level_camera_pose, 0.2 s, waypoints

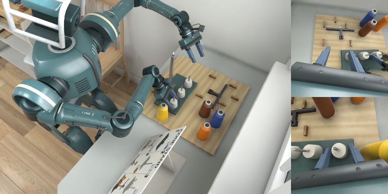R 133 965 658, 55 80 -25, -42 1 -91, 53. L 258 844 852, 45 74 -49, -73 -1 -68, 52. Base. Camera 1770, -1 81 58, 100 1 0
R533741415555580475458501409053 L565711463545574451427499432052 B500500500

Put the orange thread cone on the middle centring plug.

R533740415
